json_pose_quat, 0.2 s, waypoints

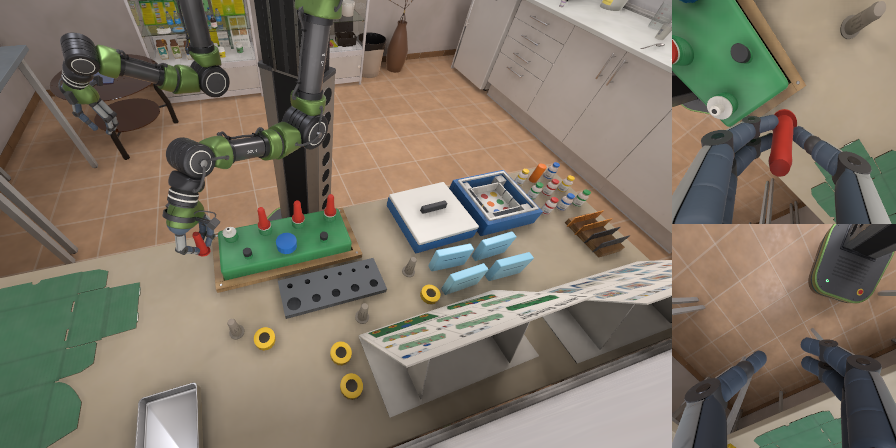R 396 -391 212, 0 0 -100, -37 93 0, 37, tips 0 -28 146, 12 27 147, -12 26 147. L 543 152 154, 1 0 -100, 99 12 1, 13, tips 0 16 144, 12 -15 146, -12 -14 146. Base. Camera 778 655 814, -56 -29 -78, -50 86 4
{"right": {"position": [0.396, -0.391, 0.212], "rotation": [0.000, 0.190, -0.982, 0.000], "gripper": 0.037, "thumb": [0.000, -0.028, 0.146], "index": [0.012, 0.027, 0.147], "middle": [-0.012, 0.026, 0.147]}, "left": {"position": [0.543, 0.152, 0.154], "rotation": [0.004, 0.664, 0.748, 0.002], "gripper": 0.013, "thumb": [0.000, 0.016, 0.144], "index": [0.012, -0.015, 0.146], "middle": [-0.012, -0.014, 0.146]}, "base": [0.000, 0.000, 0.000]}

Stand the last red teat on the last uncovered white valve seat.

{"right": {"gripper": 0.038, "thumb": [0.000, -0.029, 0.146]}, "left": {"position": [0.489, 0.144, 0.187], "rotation": [0.001, 0.663, 0.748, -0.001], "gripper": 0.000, "thumb": [0.000, 0.008, 0.142], "index": [0.012, -0.008, 0.144], "middle": [-0.012, -0.006, 0.144]}}
